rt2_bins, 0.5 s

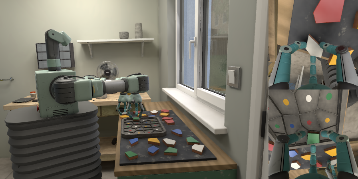R 518 49 71, 1 -1 -100, -41 91 -1, 51, tips 0 -33 147, 29 17 147, -29 16 146. L 541 283 31, 0 0 -100, 47 -88 0, 42, tips 0 29 146, 25 -14 146, -25 -15 146. Base. Camera -81 -1079 456, 46 87 -16, 88 -47 -4

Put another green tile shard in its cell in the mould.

0 109 103 128 128 128 128 164 128 128 128 128 128 128 128 128 128 128 128 128 128 128 128 206 128 128 128 128 128 128 128 128 128 128 128 128
